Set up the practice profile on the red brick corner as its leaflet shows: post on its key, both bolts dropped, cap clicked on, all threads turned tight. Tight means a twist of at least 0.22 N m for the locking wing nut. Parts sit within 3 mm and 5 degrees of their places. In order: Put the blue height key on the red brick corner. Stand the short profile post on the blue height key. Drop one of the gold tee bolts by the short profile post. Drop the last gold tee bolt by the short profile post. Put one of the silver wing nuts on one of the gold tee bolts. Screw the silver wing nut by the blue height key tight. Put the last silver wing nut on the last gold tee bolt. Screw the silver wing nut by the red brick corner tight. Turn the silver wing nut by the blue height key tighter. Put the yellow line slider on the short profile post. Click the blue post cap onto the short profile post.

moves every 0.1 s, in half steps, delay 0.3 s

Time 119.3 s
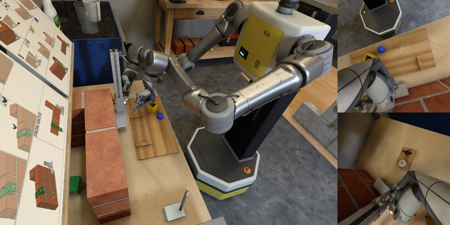C545 R463654434503533406452583527000t522547587i519552635m506547580r490543572e543653517 L479653410432556453455417467000t523452587i519449634m506453581r489457571e552605361

R448482482i500501500
R456508486
R468520492i500502501
R486534495i499505502
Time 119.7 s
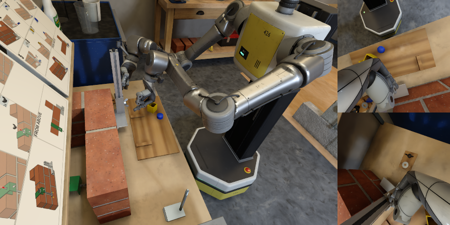C545 R457645432504533406452584527000t522547587i519549633m506547580r490543572e536647514 L479653410432556453455417467000t523452587i519449634m506453581r489457571e552605361

R499538498
R504530499i499506502
R503514500i498509503
R499496508i498510504
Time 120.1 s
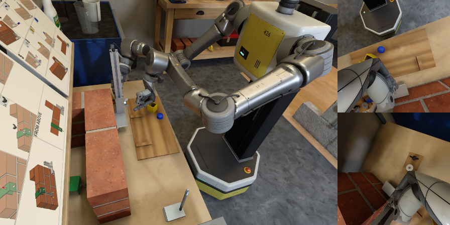C545 R452650431504532405452583527000t522547587i520545632m506547580r490543572e535647512 L479653410432556453455417467000t523452587i519449634m506453581r489457571e552605361

R495484519i498511504
R497484532
R502490539500498503500
R507498528494490522500i500498499
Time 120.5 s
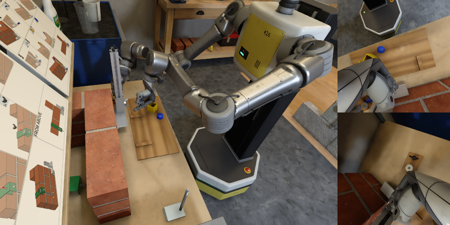C545 R451651432504533406452584527000t522547587i518553635m506547580r490543572e535647513 L479653410432556453455417467000t523452587i519449634m506453581r489457571e552605361

R507500512489478544500i501497499
R505500503484472558500
R505500503481470560500i500502501e534522540
R505500503481470560500i499502501
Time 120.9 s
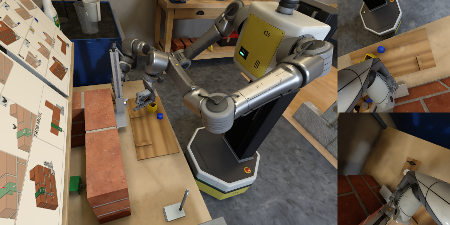C545 R452650438506530405439576520000t522547587i519551634m506547580r490543572e539649519 L479653410432556453455417467000t523452587i519449634m506453581r489457571e552605361

R505500503482472562500
R504500502482472562500
R504500502482470562500
R504500502482470562500i500501500
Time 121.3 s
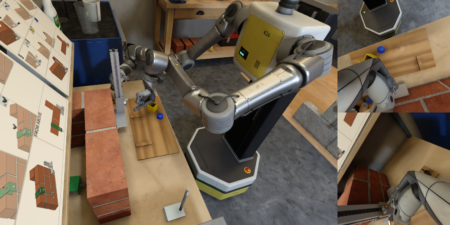C545 R452650438515523404413550499000t522547587i519552634m506547580r490543572e543652526 L479653410432556453455417467000t523452587i519449634m506453581r489457571e552605361

R502500503483472559500
R501498502488482540500
Ri500502501
R503496498498498504500
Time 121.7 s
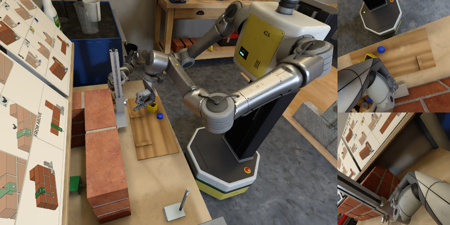C545 R454650439527520406404503473000t522547587i519549634m506547580r490543572e544651532 L479653410432556453455417467000t523452587i519449634m506453581r489457571e552605361

hold
hold
Ri499501500
Rt499501506i498508502
